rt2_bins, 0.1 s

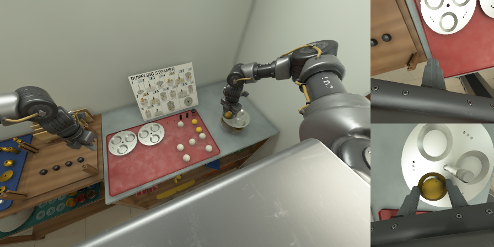R 504 -471 119, 5 -20 -98, -97 -25 0, 52. L 521 267 187, 0 0 -100, -50 -87 0, 0. Base. Head -22 54. Camera 118 -27 746, 54 -22 -81, -37 -93 0

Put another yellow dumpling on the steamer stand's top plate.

0 128 128 133 128 128 128 134 128 128 128 128 128 128 254 128 128 128 128 128
